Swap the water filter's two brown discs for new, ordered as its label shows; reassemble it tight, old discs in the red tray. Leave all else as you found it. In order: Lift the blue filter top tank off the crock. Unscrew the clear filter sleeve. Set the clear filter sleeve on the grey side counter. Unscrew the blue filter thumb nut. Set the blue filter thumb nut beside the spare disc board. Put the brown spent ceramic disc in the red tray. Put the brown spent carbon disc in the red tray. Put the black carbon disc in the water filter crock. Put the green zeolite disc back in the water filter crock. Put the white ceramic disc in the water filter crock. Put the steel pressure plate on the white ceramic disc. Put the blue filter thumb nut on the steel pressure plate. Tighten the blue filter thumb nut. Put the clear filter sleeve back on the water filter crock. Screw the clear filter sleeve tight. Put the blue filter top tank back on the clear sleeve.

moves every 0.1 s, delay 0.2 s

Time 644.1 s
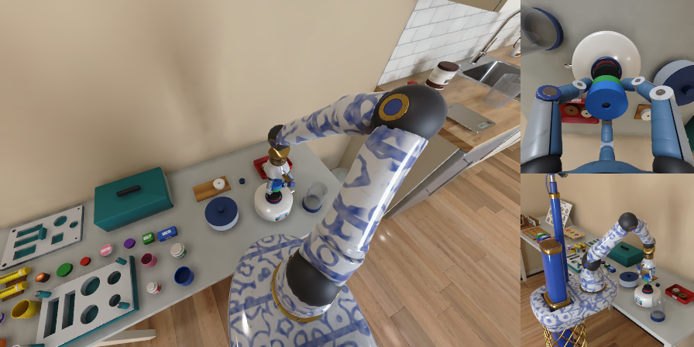C553 R514669363500600500400500502049t500467646i527516646m470516646e557552319 E483553

R500517499e502510511
R500510499e503508507
R500504500e500503503
Re499500501
hold
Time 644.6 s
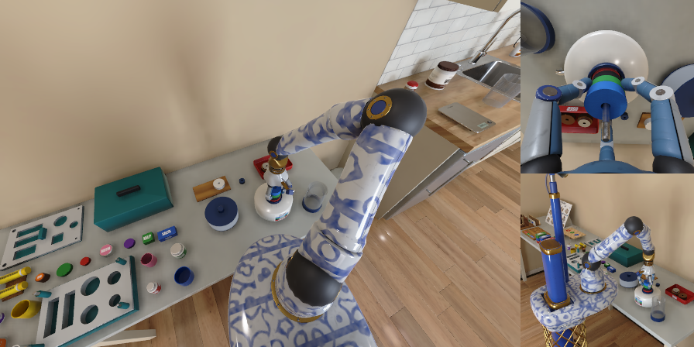C553 R514677363500600500400500502049t500467646i527516646m470516646e557557324 E483553

hold
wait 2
R500501500
hold
R500500500
hold
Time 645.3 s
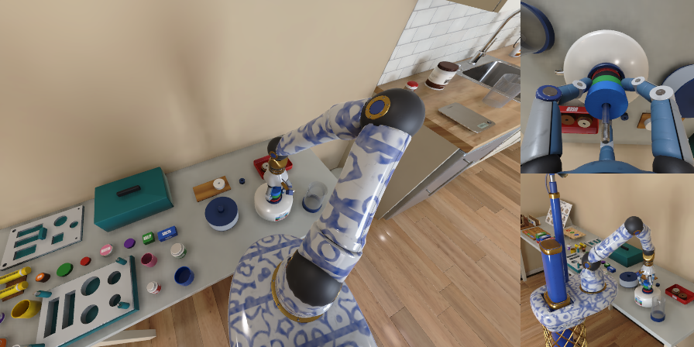C553 R514677363500600500400500502049t500467646i527516646m471516646e557557325 E483553

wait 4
Ri489493496
R500499500t500505498i495497498m507496498
Rt500499500i500500501m500500501
Ri501501500m499500500
Rt500499500i501501500m498501500
Rt500498500i501501500
Rt500497500i503501500m497501500
R500498499t500494500i507504500m495503500
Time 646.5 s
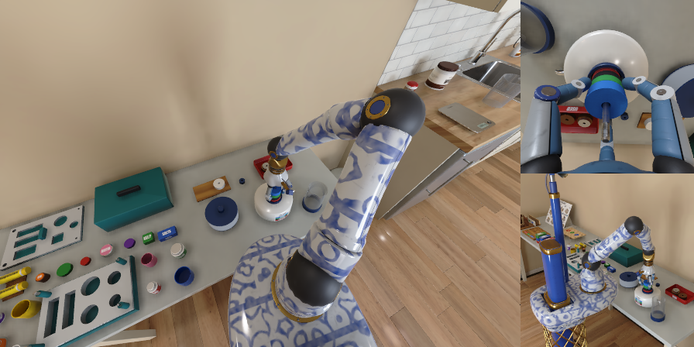C553 R514677363500600500400500502054t500465647i529517647m468518647e557557325 E483553

R500495499m496503500
R500487500
R500477501
R500465500
R500455500
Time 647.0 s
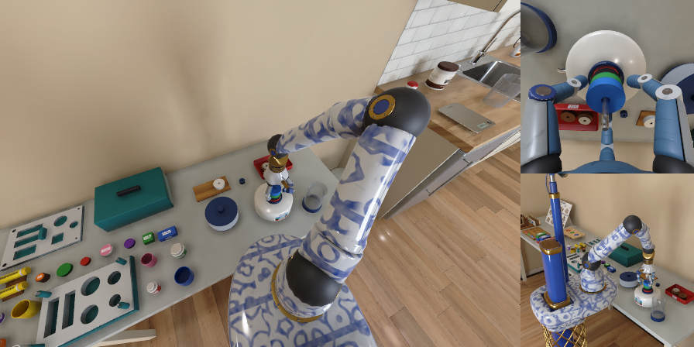C553 R514672363500600500400500502066t500459647i536520647m464520647e557554321 E483553

R498451501e501483472
R494453503
R482463508
R469477512
R458492516
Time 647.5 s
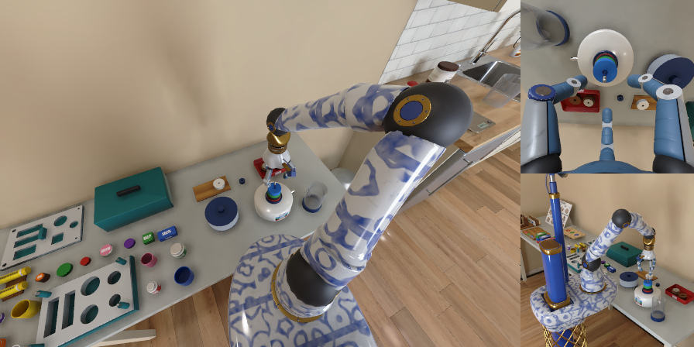C553 R512649364500600501400500502067t500459647i536521647m464521647e556546309 E483553

R453503518
R453511518500501500500
R454517517
R455521517e474524536
R456524516
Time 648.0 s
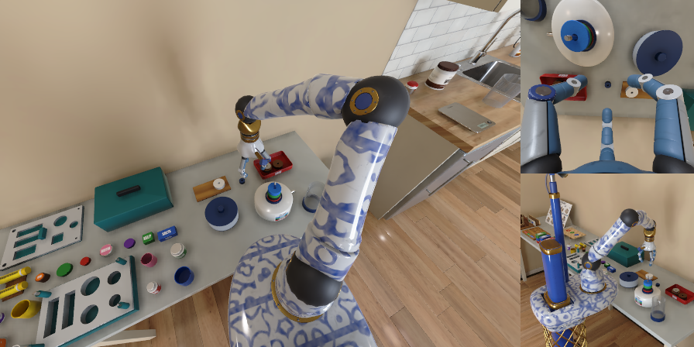C553 R489649372501600499400501503067t500459647i536521647m464521647e545550322 E483553

R458527516501501501500
R459529515
R461531515
R463534515
R465537513
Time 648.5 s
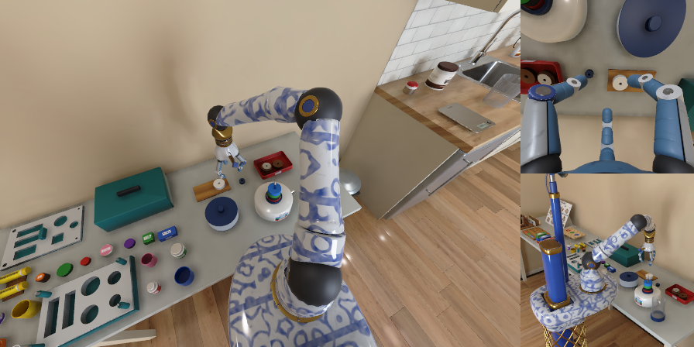C553 R466663381501600499400501503067t500459647i536521647m464521647e529565340 E483553

R468539512501501501500e472537516
R474541510
R480542509
R488534506
R495523503
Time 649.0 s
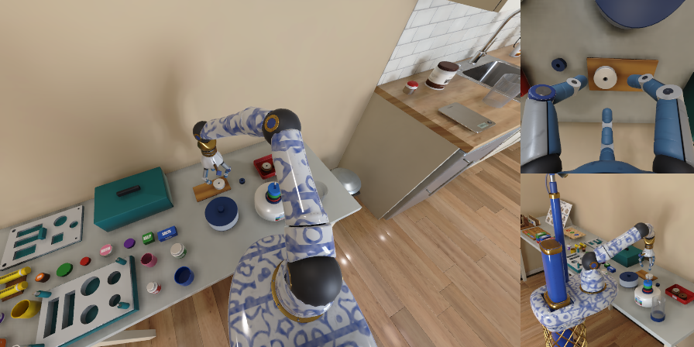C553 R449684387501600499400501505067t500459647i536521647m464521647e512584349 E483553

R500512501
hold
hold
hold
R500500500
hold
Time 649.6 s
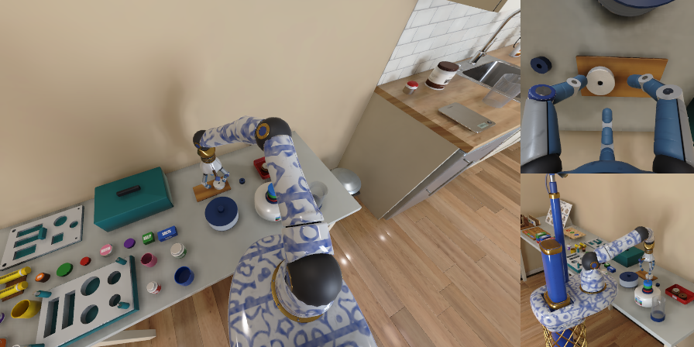C553 R446692389500600500400500504067t500459647i536521647m464521647e507591351 E483553

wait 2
R506510503
R510520505
R507524504
R502521501
R500512500
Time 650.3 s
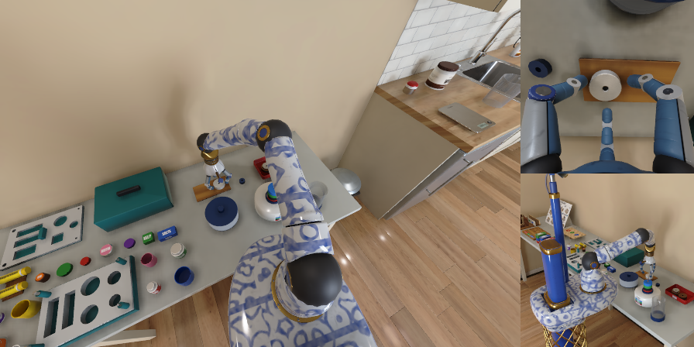C553 R449698390500600500400500504067t500459647i536521647m464521647e508594352 E483553

R500504500
hold
hold
R500499500
hold
hold
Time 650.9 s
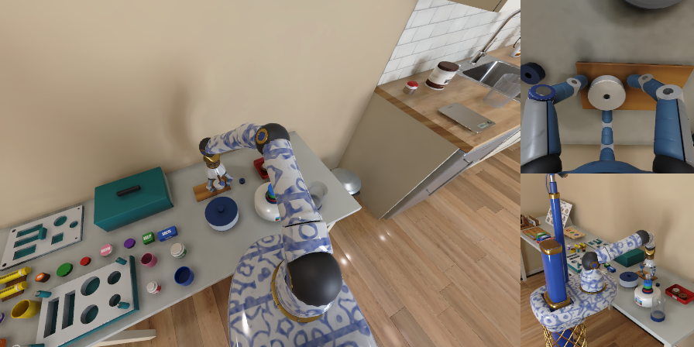C553 R449703390500600500400500504067t500459647i536521647m464521647e507597352 E483553

hold
Rt500505500i495498500m504498500
hold
Rt500505500i495497500m504498500
Rt500505500i496497500m504497500
Rt500505500i495497500m504497500
Rt500505500i495497500m504497500
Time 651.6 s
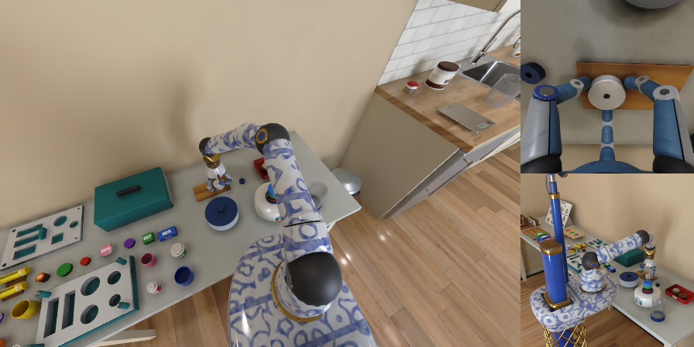C553 R449703390500600500400500504057t500464647i531518647m468519647e507597352 E483553

Rt500499500i498499500m500500499
Rt500504499i495497498m506496498
Rt500509497i490494496m512493496
Rt500513496i486492494m516491495
Ri487492495
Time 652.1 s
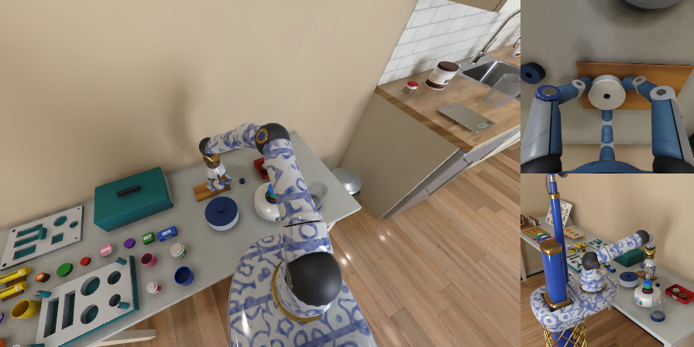C553 R449703390500600500400500504052t500466647i528516646m469517646e507597352 E483553

R500499500
R500492500
R502480499
R509469496e515479498
R520460492
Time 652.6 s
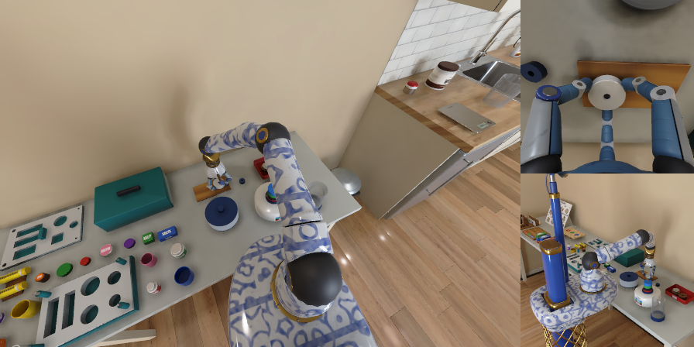C553 R449700390500600500400500504050t500467646i528516646m470517646e508596352 E483553

R530457488
R537460485
R541463484
R543466483
R545469482
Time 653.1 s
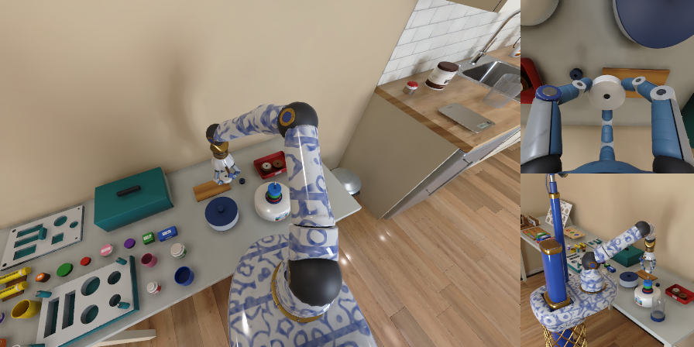C553 R463680384500600501400500504050t500467646i528516646m470517646e521578348 E483553

R546470481e537470474
R547472481
R547474481
R548475481
R549477480
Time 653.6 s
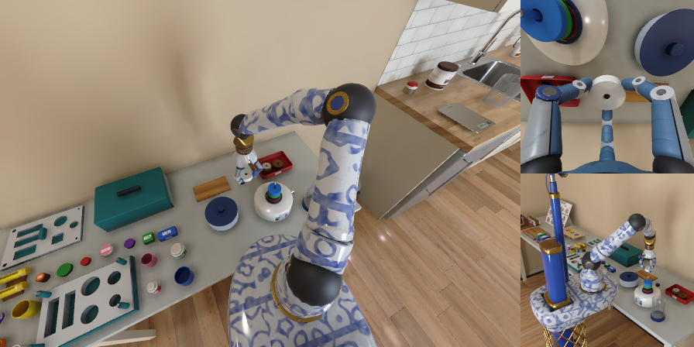C553 R488664374499600501400499504050t500467646i528516646m470517646e541559333 E483553

R547482481
R542488483e521487468
R531496488e515494479
R516503494m514491495e507499493
R505505498e502502501
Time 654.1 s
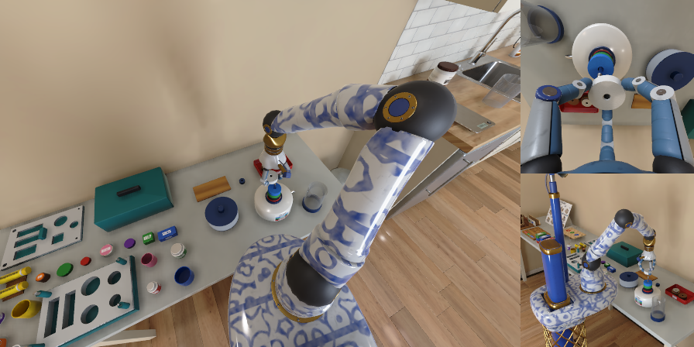C553 R512654364499600501400499504050t500467646i528516646m470517646e555547313 E483553

R501503500
hold
hold
hold
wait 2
R501500499
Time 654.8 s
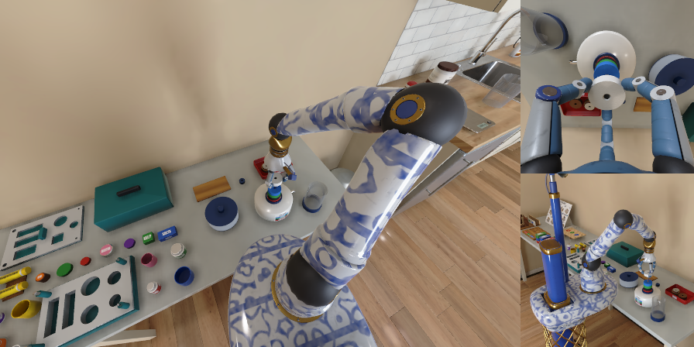C553 R514656363500600500400500504050t500467646i527516646m470517646e557547311 E483553

R501501498
R500503499
R500504500
R500505500
R500505499
R500504499
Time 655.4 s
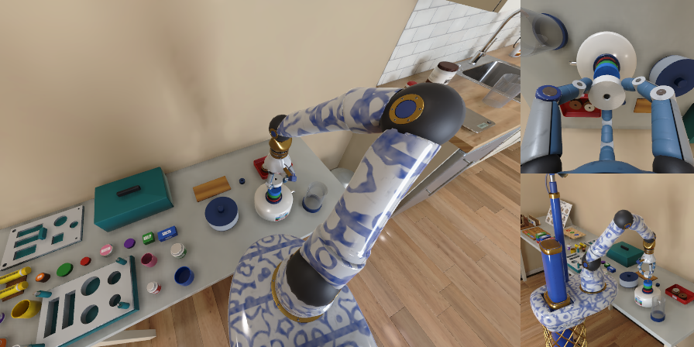C553 R514657363500600500400500504050t500467646i527516646m470517646e557547311 E483553

R500503500
hold
hold
hold
R500508500
R500516500
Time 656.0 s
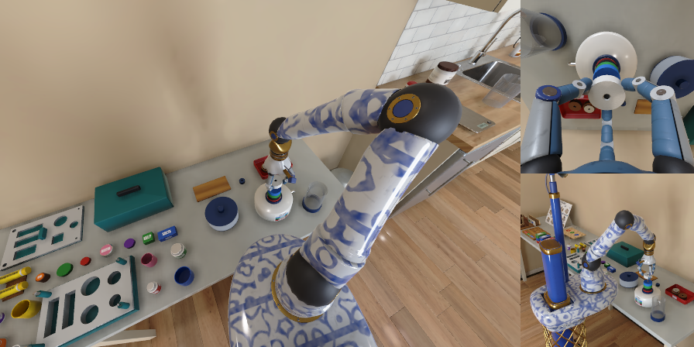C553 R514659363500600500400500504050t500467646i527516646m470517646e557548313 E483553

R500518500
R500516499
R500512499
R500508500i489492496m514491495
hold
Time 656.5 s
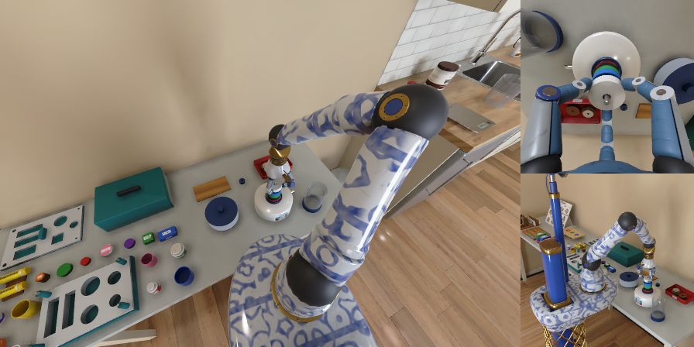C553 R514666363500600500400500504050t500467646i527516646m470517646e557551317 E483553

hold
R500500499
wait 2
Rt500506498i494496498m507495498
Rt500499500i499500500m501500500
R500499500i501500500m499500500
Rt500499500i502501500m499501500
R500500500t500498500i502501500m499501500
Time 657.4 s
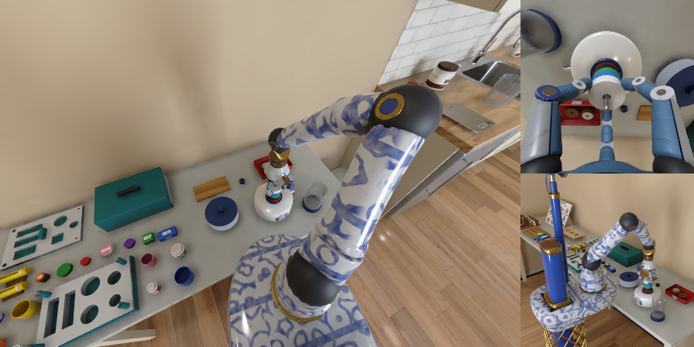C553 R514668363500600500400500504052t500466646i528516646m469517646e556552318 E483553

Rt500497500i502501500m498501500
R500498500t500494500i506503500m495503500
R500495500i506503500m496503500
R500487500m498502500
R500477500
R500469501i501501500e501489482
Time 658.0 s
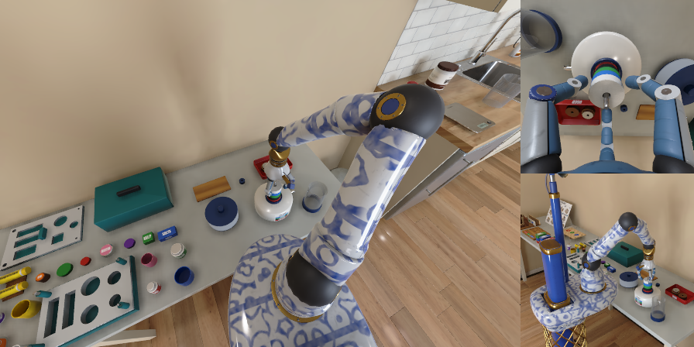C553 R514665363500600500400500504066t500459647i535520646m464521647e556550316 E483553

R500467504500502500500e501491483
R499477514500506500500e499498497
R497492527499511500500e497508515
R495508539499518500500e494517531
R495518546500523500500e491524539
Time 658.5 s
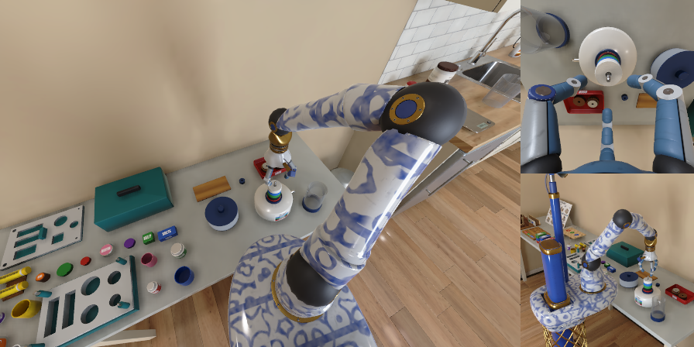C553 R514652367500600500401500511067t500459647i536521646m464521647e556547311 E483553

R495524548501525500500e489527540
R494528547501526499500e486530539
R495531545501526499500
R495533544501526500500
R495534543501526500500
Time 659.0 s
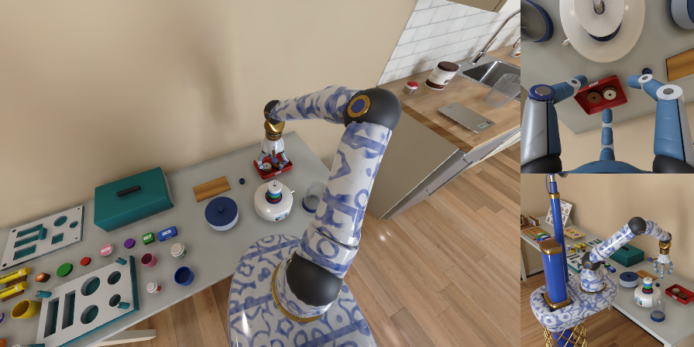C553 R511666393500600499417501556067t500459647i536521646m464521647e550564334 E483553

R495536541502526500500
R496539536502525500500
R497539531501523500500
R498532521501516500500
R499524510502508500500
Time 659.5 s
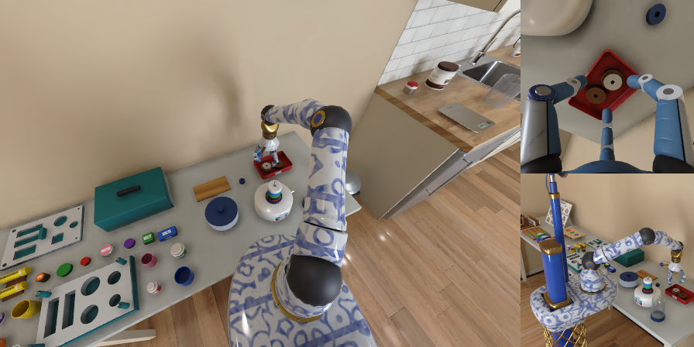C553 R509686414500600499451501587067t500459647i536521646m464521647e539585350 E483553

R500513503502503500500
hold
hold
hold
hold
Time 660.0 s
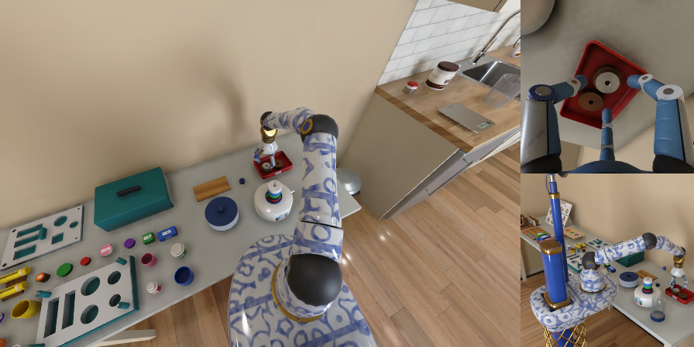C553 R509692417500600500458500591067t500459647i536521646m464521647e537590352 E483553

R499509500t500505500i496498500m504498500e501508503
R498519500e499513504
R498521500i496498500m504497500e499514504
R499516500t500503499i496497499m504497499
R501509500t500501500i499499500m502499500
hold
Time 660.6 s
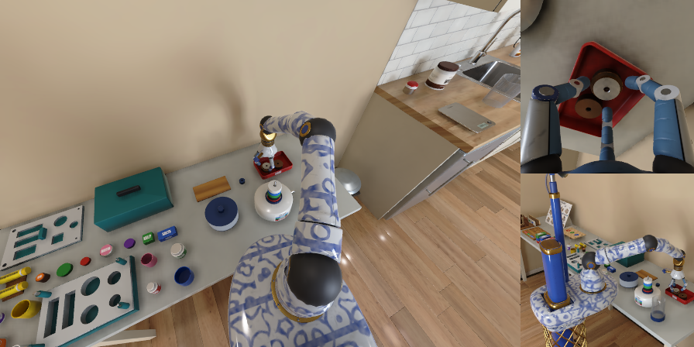C553 R508700417500600500458500591058t500463647i532519646m468519647e537595353 E483553

hold
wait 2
Rt500505500i496498500m504497500
hold
Rt500505500i496498500m504497500
Rt500500501i496498500m504498500
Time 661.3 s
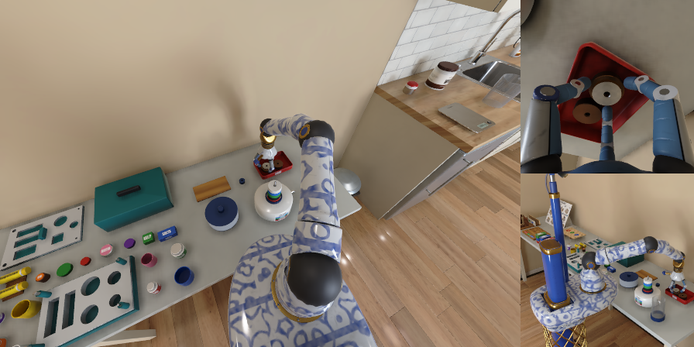C553 R508701417500600500458500591054t500465647i531518646m470518647e537596354 E483553

Rt500499500i496498500m501499500
Ri496498500m500501500
Rt500503499i499499500m502499499
Rt500507498i495497498m507496498
Rt500508498i494496497m508495497
Rm507496498
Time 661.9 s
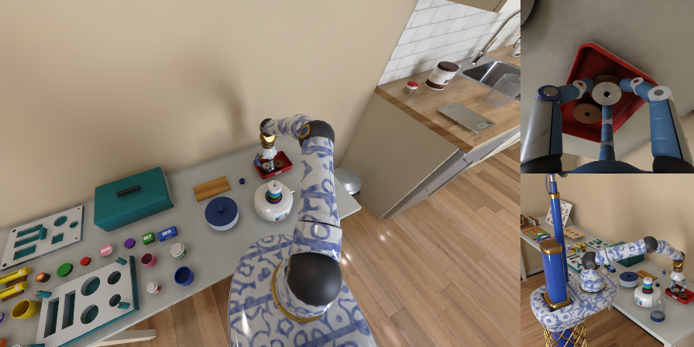C553 R508701417500600500458500591045t500469647i525515647m473515646e537596354 E483553

Rt500505499i494496498m507496498
R500500499i492496497m509495497
R500499499t500506499i491495497m510495497
R500498500t500506498i490495496m511494496
R500497500
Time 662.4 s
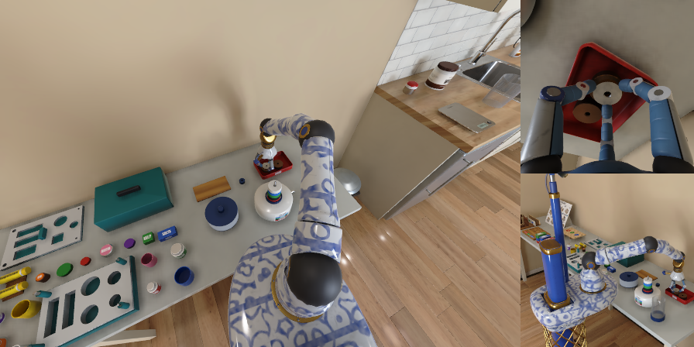C553 R508701417500600500458500591040t500473646i524514646m475514646e537595353 E483553

R500497500
R500494500
R500490500
R500489500
R500491500
